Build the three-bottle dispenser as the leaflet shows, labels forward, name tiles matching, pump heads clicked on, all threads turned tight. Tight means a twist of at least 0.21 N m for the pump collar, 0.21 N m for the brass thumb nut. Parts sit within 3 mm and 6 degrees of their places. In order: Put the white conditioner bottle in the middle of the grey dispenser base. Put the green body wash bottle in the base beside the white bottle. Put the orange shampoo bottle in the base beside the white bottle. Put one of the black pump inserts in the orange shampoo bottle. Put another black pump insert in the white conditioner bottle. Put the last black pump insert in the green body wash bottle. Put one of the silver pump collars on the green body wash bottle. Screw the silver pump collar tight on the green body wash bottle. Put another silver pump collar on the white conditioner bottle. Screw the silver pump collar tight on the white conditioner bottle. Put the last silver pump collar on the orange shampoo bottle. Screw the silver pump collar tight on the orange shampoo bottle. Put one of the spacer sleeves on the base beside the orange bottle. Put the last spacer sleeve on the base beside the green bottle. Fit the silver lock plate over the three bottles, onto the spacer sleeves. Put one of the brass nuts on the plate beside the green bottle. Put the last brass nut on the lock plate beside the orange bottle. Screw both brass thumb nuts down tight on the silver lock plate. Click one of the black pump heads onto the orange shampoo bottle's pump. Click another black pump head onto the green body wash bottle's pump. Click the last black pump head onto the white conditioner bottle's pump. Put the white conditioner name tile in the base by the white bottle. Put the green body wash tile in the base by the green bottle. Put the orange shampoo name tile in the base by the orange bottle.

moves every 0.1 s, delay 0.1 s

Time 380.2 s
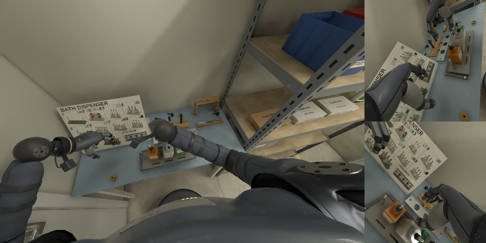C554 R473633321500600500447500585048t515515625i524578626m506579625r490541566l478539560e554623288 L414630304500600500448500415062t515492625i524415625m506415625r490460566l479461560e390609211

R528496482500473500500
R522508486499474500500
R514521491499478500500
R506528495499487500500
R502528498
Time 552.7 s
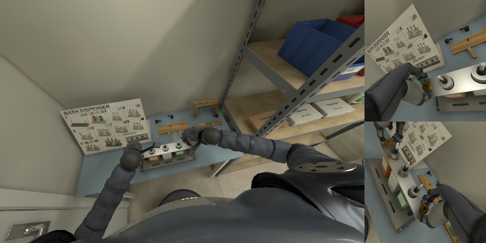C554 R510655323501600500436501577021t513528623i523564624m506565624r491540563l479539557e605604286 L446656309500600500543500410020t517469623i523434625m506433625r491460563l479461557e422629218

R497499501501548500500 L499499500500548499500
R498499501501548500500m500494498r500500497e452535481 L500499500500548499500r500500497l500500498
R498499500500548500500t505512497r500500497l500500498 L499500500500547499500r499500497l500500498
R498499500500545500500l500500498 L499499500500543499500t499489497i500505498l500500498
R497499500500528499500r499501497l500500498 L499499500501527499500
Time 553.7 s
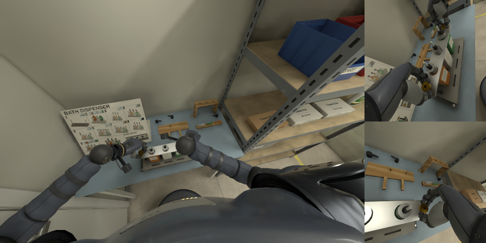C554 R510655323501600500536500593020t515529624i524564625m506565625r490541557l478541552e574627271 L446656308500600500443500418019t516469624i524437625m506434625r490459556l479459551e385606224

Rt501503500i499499500m500498500r500501500l500500499 Lt500497500i500501500m500502500
Rt500499500i500501500m500501500r500499500l500499500 L500500500500499500500t500501500i500499500m500499500r500501501l500501501
Rt500498500i500502500m500502500r500499501l500499501 Lt500502500i500498500m500498500r500501500
R498500500500496500500t500497500i500503500m500503500 L500500500500496500500t500503500i500496500m500496500
R499500500500479500500i500503500e525490508 L500500500500477500500t500503500
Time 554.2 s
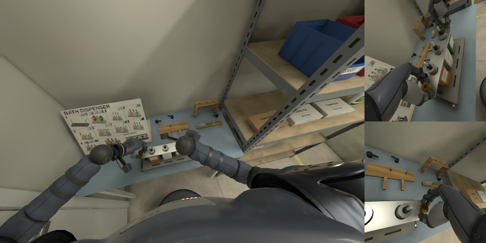C554 R510655323500600500535500594024t514528624i524566625m506568625r490540557l478540552e574627272 L446656309500600500444500417023t516472624i524435625m506432625r490459557l478460552e385606224

R500500500500462500500i500502500 L501500499500457500500t500503500m500498500r500500501
R502500500500455501500t500499500l501500501 L502499499500449500500i500499500l501500501
R503500499500454501500t501498500i500501500m500501500r500500502l500500503e550467519 L502499500500447501500
R502499500500454501500r500501505l501499503 L501500500500446501500t500501500i500499500r500500502l500500502
R500499501499453501500t501503500i500497500m500496500r500500508l501499507 L499500501500445501500t499497501i500502501m500504500r500501509l500501507
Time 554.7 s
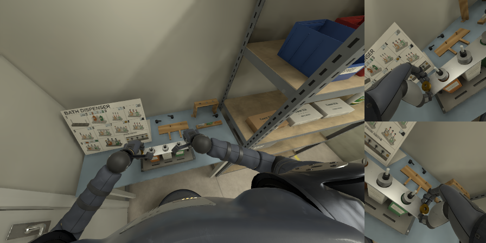C554 R509656323501600500463500593029t515525624i524569625m506569625r490540559l478540554e594616279 L446656309501600500523500403029t516475624i524432625m506430625r490459558l479460552e406622217

R500500501499453500500i500496500m500495500l501499505 L499500500499446501500i500503501m500505500e570521516
R501499501500457501500i500496500m500495500 L500500499499450501500t499496500i500499500m500505500l501501505
R501499501500473501500t499500500i500501500m500500499 L501500500500469501500t500497499i500502499m500501499r500499501
R501499501500494501500t499505499i500499500m500499499r500500499l500500499 L501500500500492501500t501493498i499504499m500502499r500499498l501500499
R499500500500518501500t499511497i499497499m500497498r500500497l500500497 L500500499500520500500t501489497i499507499m500506498r500500497l500500497
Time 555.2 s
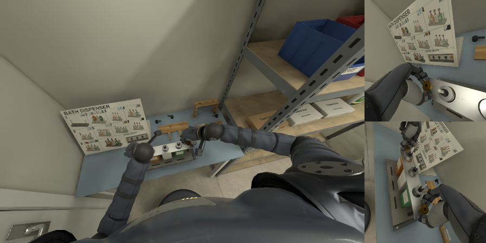C554 R510656323501600500413501549025t516526624i524566625m506565625r490540566l479539559e607599290 L446656308501600501585500447023t515471624i524432625m506433625r490460566l479461559e438632222

R498500500500537500500t500514496i499494498m500495498l501500497 L499500499500543500500m500506498r500500497l501500497e447491484
R498499500500545500500t500511497i499496499m500496499r500500497 L499500499500552500500t500493498i499504499m500505498r500500497
R498499501501548500500t502511497m500495498r500500497l501501497 L499500500500554500500t500492498i499505499r500500497l501499498
R498499501501548500500m500494498e458537480 L500500500500555500500t499491497i499506498m500506498l500500498e427466498
R499499501500548499500t503511498i500497500m499492498r500500497 L501500500500555499500t499489497r499500497l500500498
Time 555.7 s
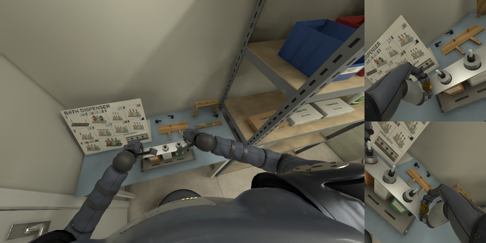C554 R510655323500600500468500595019t514530623i523563624m506565625r490540561l479540555e599613280 L446656309499600500519500402020t516469624i523434625m506434625r491460561l480460556e414626217

R499500501500548499500i500497499r500501497l500500498 L501500500500554499500t500488497i500507499m500507498l500500498
R499499500501545499500t501508498m500494498r500500498 L500499500500550499500t501491497i500504499m500505498r500500498
R500499499500527499500t500503499i500500499m501498499r500500501l501500500 L500499500500531498500t501497499i500501500m500502500r500500501l501500500
R500500500t500499499i500501500m501501499l500500501 Lt501501500i499498500m500499500l500500501
Rt500497500i500503500m500502499 Lt500502500i499497500m500497500r500500502
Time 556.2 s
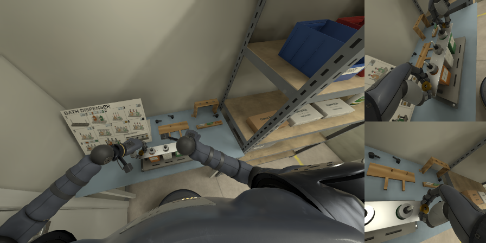C554 R510655323500600500535500594020t515530624i523563624m507566625r490540559l479540553e576627271 L447656308500600500444500417021t516470624i524435625m507434625r490460560l479461554e386606224

R500500499500497500500t500497500i500504501m500503500l500500501e505497504 L501500499500496500500t500502500i500496500m500496500l500500501
R500500499500480500500e525490509 L500500500500477500500t500502500i500497500
R500500500500462500500 L500500500500457500500t500503500r500500501l501500501
R502500500500455500500i500501500r500500501 L501500500500448500500t500503500i500499500r500500502l500500502
R503499499500454501500t500498500i500502500r500500502l500500502 L502499500500446501500
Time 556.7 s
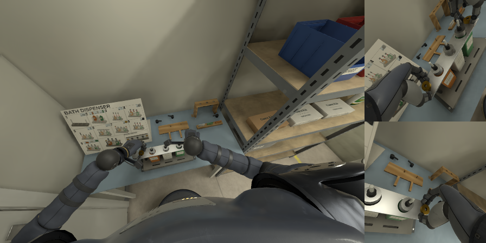C554 R510656323501600500497500600026t515526623i523567625m507569625r490540560l479540555e585623275 L447656308501600500483500401028t515474624i523431625m506430625r490460561l479461555e393613220

R502499500500453501500i500502500m500501500e545463522 L501499500500446501500t500502500r500500502l500500502
R500500500500453501500t500502501i500497500m500496500r500500505l500499505 L499499501500446501500t500497500i500504500m500504500r500500503l500500503
R500500501499454501500 L499500501500446501500m500505500
R500499501499457501500m500495500 L500500500499450501500i500499500m500499500
R501498501500473501500t500501500i500501500m499500500 L501500499499469501500t499497501m500497500
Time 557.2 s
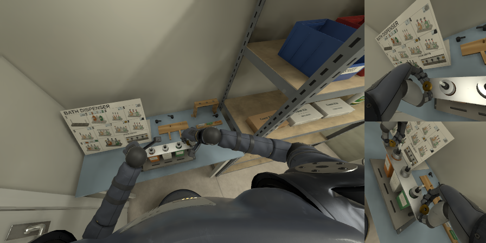C554 R510655323501600500422501562025t515526625i523565625m507566625r490540566l479539559e605604286 L446655308501600501575499433025t516473624i524433625m506433625r490460565l478461559e429631219

R500499501500493501500t500507498i500499500m499499499r500500499l500500499 L501500499500492501500t500499500i500502500m500502500
R498500500500517500500t501512497i500497499m500496498r500500497l501500497 L499500499500520501500t500494498i500507499m500507498r500499498l501500498e474496492
R498500499500537500500t501514496i499495499m500495498 L498500499500543500500t501489496i499510498m499510497r500500497
R497499499500546500500t501514497i499494499m500495499r500500497l501501497 L498500499500552499500t501489497l501500497
R497499500501548500500t503513497m500495499r500500497l501501497 L500499500500554499500m500506498r500500497e429475490
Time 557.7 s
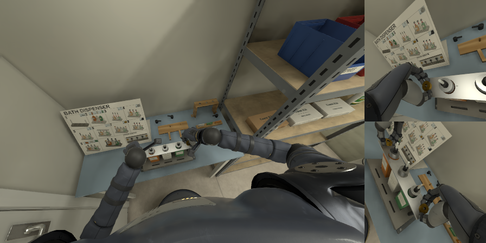C554 R510656323501600499436501577020t513529624i523564625m506564624r490540563l479539557e605605286 L446656308500600500556500417021t516470623i524434625m506435625r491460563l479461558e427630219

R497499500501548500500e458537479 L501499500500554500500i499508498r500500497l500500498
R498499500501548500500t506513496m500494498r500500497l500500498 L501499500500554499500t500490497l500500498
R498499500501548500500r499500497l500500498 L502499500500554498500r500500497l500500498
R498499500500544500500e448524488 L502499499501550498500t501492498i500506499m500504499l500499498
R498499499500528500500t506512497m500495498r500501497l500501498 L501499499501531498500t502490498m500505499r499499497l500499498
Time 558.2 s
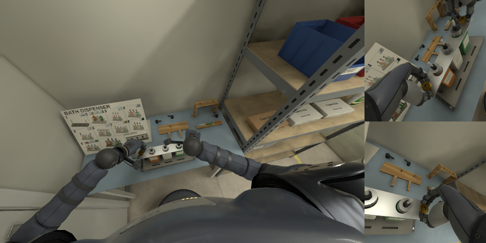C554 R510656323500600500520500598020t513529624i523564625m506565625r490540559l479540554e583624274 L446656309499600500459499409020t514470623i523435625m506435625r491460560l479460554e392612221

Lt503491498m500504499l500499498
Lt502492498i499504499m500503499l500499498
R498499499t505512497i499494498m500493498r499501499l500501499 Lt502490497i499504499r500499499
Rt503509498i499495498m500495498 Lt502492498
Rt501503499i500498499m500498499r500501500 Lt501497500i500501500m500501500
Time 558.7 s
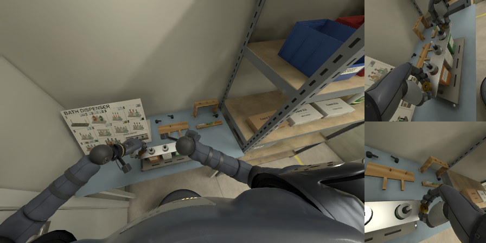C554 R510656323500600500536500593020t515530624i523565625m506565625r490542557l478541552e575627272 L446656309500600501443501418021t514471624i524435625m506435625r490459557l478459552e385605224

Rt500499500i500501500m500501500r501499500l500499501 Lt500501500i500499500m500499500r500501501l500501501
R498499500500499500500t500498500i500502500m500502500 Lt500502500i500498500m500498500
R498499500500495500500t500496500i500503500m500503500 L501500499499495500500t501503500i500496500m500497500
R498500500500479500500t500496500i500503500m500503500 L500501500499476500500t501503500i500496500m500497500
R500500500500463500500t500497500 L500501500500457500500m500497500
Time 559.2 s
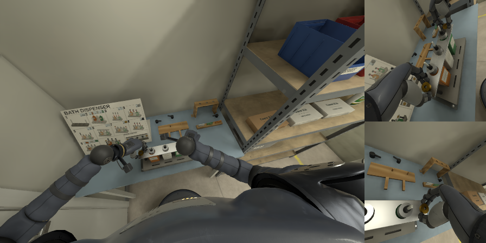C554 R509656323501600500529500596026t514526624i523568625m506569625r491541557l478540552e575626273 L446656308500600500449500414027t514474624i524432625m506433625r490460558l478460552e386606224

R502499499500455501500i500502500r500500501l501500501e551473517 L501499499500448501500i500498500r500500502l501500502
R503499499499453501500r499499504l501498502 L501499500500446501500r500500503
R502500500499454500500t501499500l501499505 L500499501500446501500r500500503
R500500500500454501500t501503500i500496500m500496500r499500508l500499507 L499500501499446501500t501496500i500505500m500504500r500500507l500501506
R500500500500453501500m500495500l500500505 L498500500499445501500m500505500
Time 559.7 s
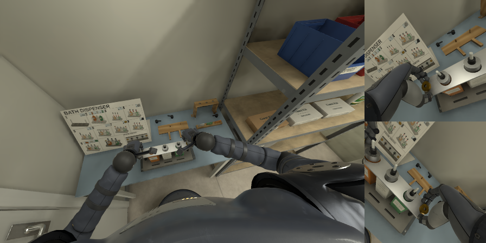C554 R509655323501600500447501585030t515524624i523570625m506570625r490540560l479539556e598613281 L446655309501600500542500409031t514476624i524430626m506430625r490460561l479460555e413626217

R501500500499456501500i500495500 L499500499500449501500i500506500m500505500e562513520
R501499501499473501500t500500501i500497500m500497500 L501500499500468501500t501500500i500501499m500501499
R501499502500494501500t500502500i500499500m500499500 L500500499499492501500t500496499i499503499m500502499r500500499l500500499
R499499500500518500500t500508498i500498499m500497499r500500497l500501498 L499500499499520501500t501491498i499506498m500505498r500500497l501500497
R498499499500537500500t500510497i500497499m500497498l501500497e486527480 L499500499500542501500t501488497i499507498m500506498
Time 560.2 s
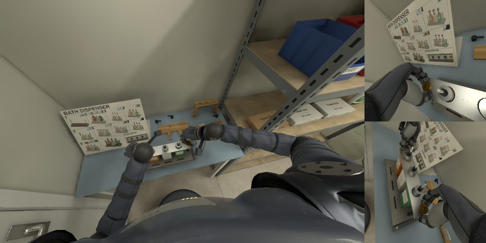C554 R510656323501600500416501554024t516526625i523565625m506564625r490540566l479539559e607599290 L446656308501600500582499442023t515471624i524433625m506433625r490460566l478461559e437632222

R497500499501545500500t500508498i500498499m500498499r500500497l501501497 L499499498501552500500t500492498r500500497l501499497
R498500500501548500500m500497498r500500497l501501498 L499499499500554499500i499506499r500500497l501500497e428474490
R499499501500548500500t501508498i499499499m500495498l501500498 L500500500500554499500t500492498i499508498m500505498r500500497
R500500501500548500500t502509498i499498500m500494498r500500497l500500498e452534482 L501499500500553499500t500491497m500506498r500500497l500500498
R500500500501548499500l500500498 L501499500500553499500t501489497r500500497l500500498
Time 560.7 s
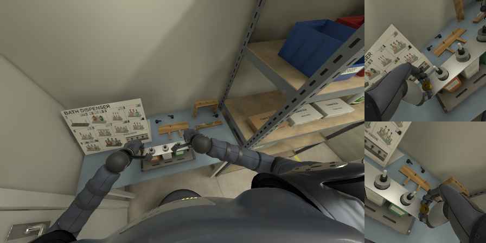C554 R510656323500600499485501599020t515529623i523562624m506565625r490540561l479540555e594617278 L446656308499600500497500400020t515470624i524434625m506435625r490460561l479461555e405621217

R500499500501545499500t502507498m500495498 L501499500501550499500t501492498i499505499m500504499
R500500499500528499500t500502499i500499499m500498499r500500501l501500500 L500499500501530498500t501497500i500501500m500501500r500500501l501500500
R500500499t500499500i500501499m500501500l501500501 Lt501500500i500499500m500499500l500500501
Rt500497500i500502499m500501499 Lt500502500i500498500m500497500
R501500499500496500500t500497500i500503500m500502499l500500501 L502499499500496500500t500503500i500496500m500496500l500500501
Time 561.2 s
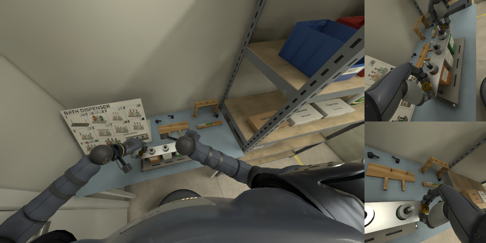C554 R510656323500600500535500594021t515529623i523563624m507567625r490540561l479540555e575627272 L446656308500600500444501417023t515472624i524434625m506434625r491460560l479460554e385606224

R500500499500480500500t500497500e525490508 L501500499500477500500i500497500
R500500499500463500500m500501500 L500501500499457500500
R502499500500455500500 L501500500500448500500t500502500i500499500m500499500r500500502l500500502
R502499500500453501500t500499501i500502501m500501501r500500502l500500502 L501499500500446501500l500501502
R501499500500453501500t500499501i501503501l500499502e545463522 L500499500500446501500t500502500r500500502l500501503
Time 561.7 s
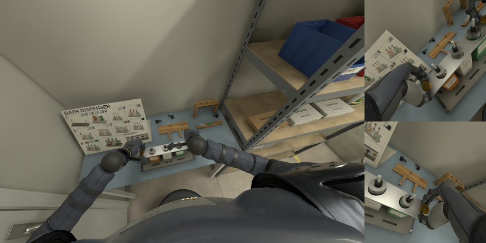C554 R510656323501600500480500598026t515526623i523566624m507569625r490540561l479540555e589620277 L447656308501600500503500400029t515475624i524430625m506430625r491460562l479461556e399618218

R501500499499453501500t500502501i501500501m500497501r500500505l500499504 L499500501500446501500t500496500i500504500m500504500r499499504l500500504
R500500500499453500500t501504500i501497500m500495500 L499500501499446501500m500505500e569522517
R500499501500457501500t500505500i500496500m500495500 L500500500499450501500i500505500
R501499502500473501500t500503499i500499500m500499499 L500499500499468501500t500501500i500501500m500500499r500500501
R501499502500494501500t499509498i499499500m500498499r500500498l501501498 L500499499499491501500t500497499i500502499m500501499r500500499l501500499
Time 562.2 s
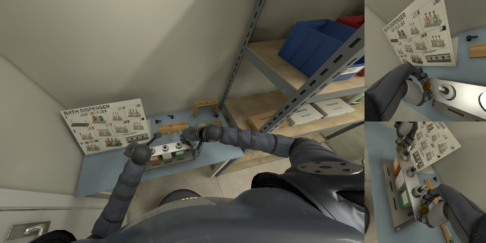C554 R510656323501600500414501552024t516526625i524564625m507566625r490540566l478539560e607600289 L446656308501600500583499444023t515471624i524433626m506434625r490459566l478461560e435632221

R498499500499518501500t500514496i499497499m499495498r500500497 L499500499500520501500t501491497i499505498m500504498r500500497l501500497
R497499498500537500500t500510498i499498499m499497499l501500497 L499500499500543500500t501488497i499507498m500506498e446490483
R497499499501545500500t502510498i500497499m500497499r500500497l500500497 L499500499500552500500r500500497l501500497
R497499500501548500500t504511498i500496499r500500497 L499500500501554500500r500500497l501500497
R497499500500548500500t505513497m500495498l500500498e458538479 L500499500501554499500i499507499m500505499
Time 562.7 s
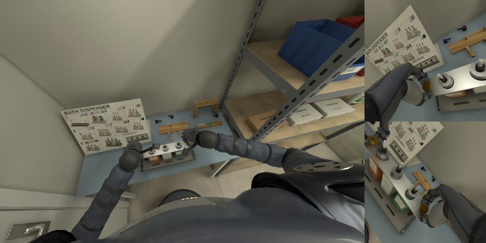C554 R510656323501600500451500587021t513529624i523564625m506565625r490540562l479540556e602609283 L446656309499600500538500407020t516469623i524433625m506435624r490460563l479461557e420628218

R497499500500548500500i499496499r500500497l501501498 L500499500500554499500r500500497l500500498
R497499501501548500500t505514497i499493499m500493498l501501498 L501500500500554499500t500490497r500499497l500500498
R497499500501545500500r500501497l500501498e448524487 L501500500500550498500i499506498l500500498
R498499500500528500500l500500498 L500499500500531498500
R498499500t505512497r500501498l500500498 Lt502489497m500505498r500499498l500499498
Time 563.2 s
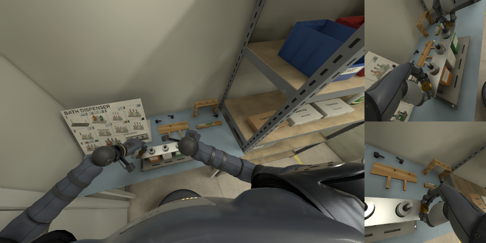C554 R510656323500600500533500595020t513530624i524565626m506566625r490541558l479541553e578626273 L446656309500600500446500416020t515470623i524435625m506435625r490459558l479461553e387608224

Rt505509498i499496499m500494498l500501498
Rt505506499i499497499m500496499r500501499l500501499
Rt504504499i499498499m500497499 Lt501491498i500504499m500503499r500499499
R497500500t501502500i500499500m500499500 L499500500t500497500i500501500m500501500r500500501
R496500500t499500500i501500500m500501500r500499501l500499501 Lt500501500i500499500m500499500l500500501
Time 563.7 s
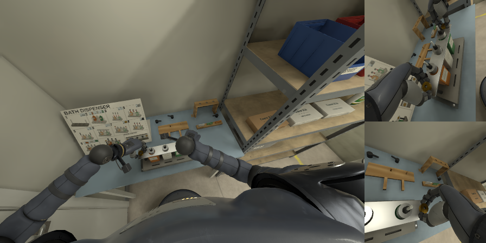C554 R510656323500600500536500593021t514529625i523565625m506566626r490542557l478541551e575627273 L446656308500600500443500418020t515470624i524435625m506435625r490458557l478460551e384605225

R497500499500499500500t499498500i500502500m500502500 L499500500500499500500t500502500i500498500m500498500
R497500499500496500500t499497500i500503500m500503500 L499500500500495500500t500503500i500497500m500497500
R498500500500480500500t500496500i500504500m500503500 L499500500500477500500
R499500500500463500500t501496500i500504500m500503499r500500502l501499503 L500500499499458500500t500502500m500498500
R502499499500455500500i500502500m500501499r499501504l500499503e551473517 L501499499500449500500t500502500i500499500m500498500r500500503l501501503
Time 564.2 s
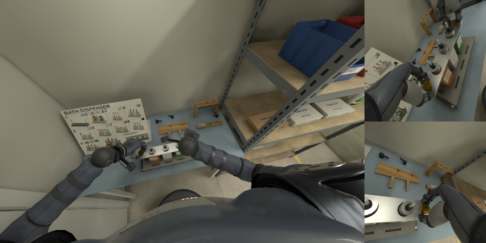C554 R509656323501600500515500599029t513526625i524569626m506570626r491541558l478540552e579625273 L446656308501600500464500407027t515474624i524431625m506432625r490458558l478460552e388608222

R503499499500453501500r499500505 L501499500500446501500t500502500i500499500r500500504l501501504
R502500500500453501500t501499500m500499500l500500502 L501499501500445501500
R501500501500453501500t501506500i500495500m500496500r500499505l501500505 L499500501500445501500t501497500i500504500m501504500r500501506l500500505
R500499500499453500500i500494500m500495500 L498501500499446501500e569523516
R500499501499457501500i500494500m500495500 L500500499499450501500i500505500m501504500l500500503
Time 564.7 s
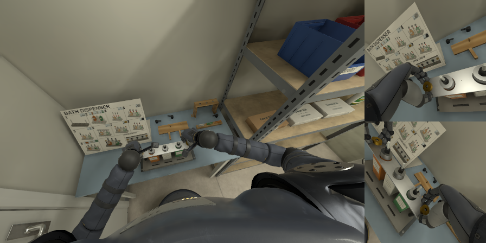C554 R509656323501600500433500574028t515526625i524568626m506569625r490540565l479539558e602609284 L445656308502600501560499420027t515474624i524432625m506432625r490459564l479461558e420628218

R501499502500474501500t500501499i500498499m500498500l500500501 L501499500499468501500t500501500i499500500m500499500
R501499502500494501500t499506498i500498499r500500499 L500499500499492501500t500496499i499502499m500501499r500500499l500500499
R499500500500516501500t499511497i499496499m500498499r500500497l500500498 L499500500500520501500t501491498i499505499m499504499r500500497l500500497e474496492
R497499500500535500500t500516496i499494499m500496498l501500497 L498501500500543501500t501487497i500507498m500506498l501500497
R497499500500544500500i499495499m500496498r500500497e477534478 L498500499500552500500t501489497r500500497
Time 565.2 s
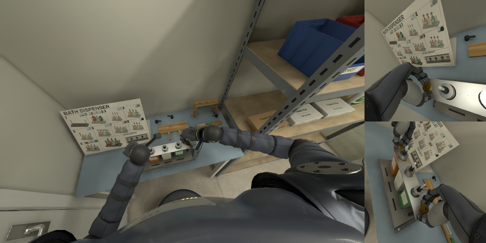C554 R509656323500600500423500564020t515529624i523562625m506566625r490540564l479539559e606601288 L445656308500600500571500430021t515471623i523434625m506435624r490459564l478461558e432631221

R497499501501545500500t502515496m500495498r500500497l501501497 L498500499500554499500t500488497i499507498m500505499r500500497l501499498
R497499502501545500500i499496498m500494498r500500497 L499500500500555499500i499508498l501500498e427465497
R498499501500546500500r500500497l500500498 L500500500500555499500r500500497l500500498
R498499501500546499500t503513497i500496499r500501497l500500498 L500500500500554499500i499508498m500505498r500500497l500500498
R498499500501542499500t503510498i500497500m499495499r500500498e451523488 L499500499500550499500t500492498i499506499m500504499r500500498
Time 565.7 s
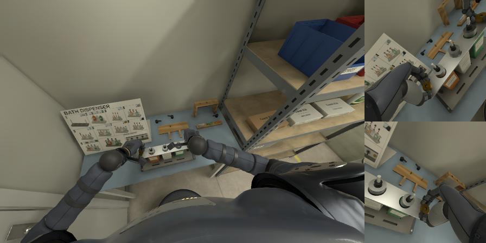C554 R509656323499600499498501600018t514531624i523562624m507566625r490540560l479540555e589620277 L446656309499600499477499403020t515470623i524434625m506436625r491460560l479460555e396616219

R499499500501526499500t501503500i500499500m500498500r500500501l500501500 L499500499500531498500t500497500i499502500m500501500r500500501l501500500
Rt500498500i499501500m500500499l500500501 Lt500501500i500499500m500499500l500500501
Rt500497500i500502500m501501499 L500500499t500502500i500498500m500498500
R500500499500497500500t500496500i500504500m500503500 L500500499500495500500t500504500i500497500m500497500l500500501
R500500499500481500500t500496500i500504500m500503500 L501501499500477500500m500497500
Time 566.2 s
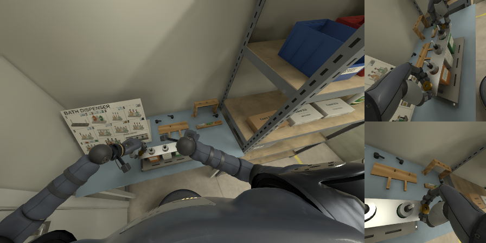C554 R509656323500600500528500596022t514529624i523563625m507568625r490540561l478540555e576626273 L445656309500600500444500417024t516471624i524432626m506434625r491460561l479460555e384605225

R500500499500464500500 L501501500500458500500t500502500
R502499499500457500500t500497500i500503500r500500501l501500501e547473517 L501499500500448500500t500501500m500498500r500500501l500500501
R502499500500456500500t501498500i500503500m500499500r500500502l501499502 L501499500500446501500
R502500501499456501500m500499500r500501504l501499503 L501499501500446501500t500501500i500500499m500499500r500500501
R500500500499455501500t501505500i501497500m500496500r500500505l500499504 L499500501500446501500t499497501i500505500m500504500r499500505l500501504
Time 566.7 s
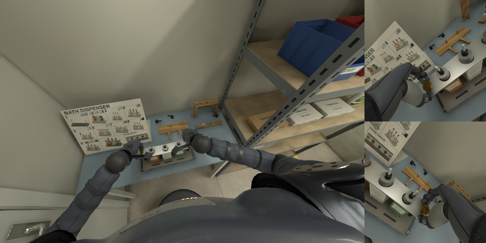C554 R509656323501600501460500592030t514524624i523568625m507570625r490540562l479540556e594616280 L445656309501600500523500403029t516474624i524430626m506431625r491460562l479460556e404621218

R500499500499455501500m500495500 L499500500500446501500m500505500
R500499501500459501500 L500500500499450501500t500496500e562514521
R501499502500475501500t500501500i500501500m499500500 L501500500499468501500t501498499i499500499m500500499r500500501
R501499502500494501500t499506498i499500500m500500499r500500499l500500499 L501499501500492501500t501493498i499503499m500501499r500500498l501499498
R499500501500516500500t499511497i499497500m500497499r500500497l501500497 L499500500500520501500t501489497i499506498m500503498r500500497
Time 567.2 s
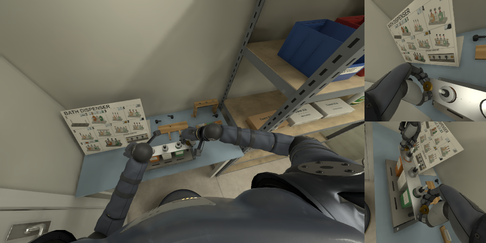C554 R509656323500600500413500550024t517526625i524566625m506566625r490540566l479539560e606599291 L445656308501600500585499447023t515472624i524433625m506435625r490460566l478461560e436632223

R498500501500535500500t499515496i499495499m500495498e487526482 L498500500500543500500t501491498i499505499l501499497
R497499501500544500500r500500497 L498500499500552500500t500493498m500502499r500500497l501500497e433481484
R497498501501546500500t501514497i500496499m500494499r500500497l501500497 L498500500500554500500t500492498i499505499r500500497
R498499502501546500500t502513497m500493498r500500497 L499500501500555499500t499491497i499507498m500503499l500500498
R498499502501546500500m500492497r500500497 L500500500500555499500t499490497m500504499r500500497l500500498
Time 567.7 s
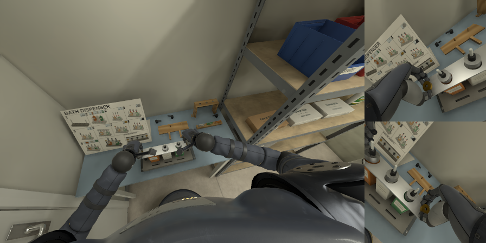C554 R509656323500600500465500593018t515531624i523562624m506566625r490540562l479539555e598612282 L446656309499600499518500402021t516470624i523434625m506436624r490460562l479460555e411624218

R499499501501546499500t503513496r500500497l500500498e451530485 L500500500500554499500t499489497i500508498m500505499l500500498
R499499500500542499500t503511497m499493498 L499499500500550499500r500499497l500499498
R499499500500526500500t503509498i499498500m499494498r500501497l500501498 L498499500501531498500t501489497l500499498
R500499499500510500500t503507498
Ri499499500l500501499 Li498508498r500499498l500499498
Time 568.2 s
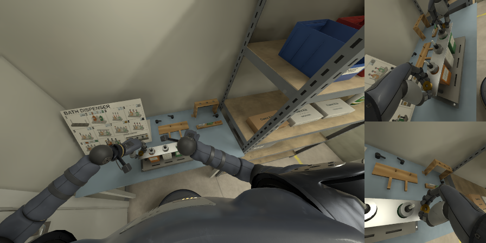C554 R509656323500600500529500596017t516532624i523562625m506567626r491540558l479540552e577626273 L446656308500600500443500418019t515469624i525434625m506436624r490459558l478459552e385605224

Rt501504499i500499499m500495498r499501499l500501499
Rt500503500m500496499l500501500 Lt500492498i499506498m500504498
Rt500501500i500499500m500499500r500501500l500500501 L500499499t500497500i500502500m500501500r500500501l500500501
R499500499500499500500t500499500i500501501m500501500r501499500l500499501 Lt500501500i501499500m500499500r500501501
Rt500498500i500502501m500502500 Lt500502500i500498500m500498500l500501501
